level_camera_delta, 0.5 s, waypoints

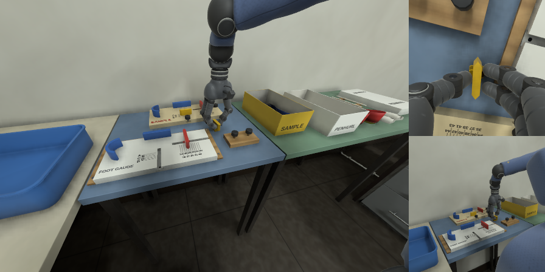R 51 295 505, 0 100 -1, -90 -1 -43, 14, tips 0 -19 176, 15 18 178, -15 19 178. Base. Camera 335, 0 59 81, 100 0 0

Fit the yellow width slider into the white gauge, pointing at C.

R501502500500500500486t500518493i500487495m500487496 B500500500
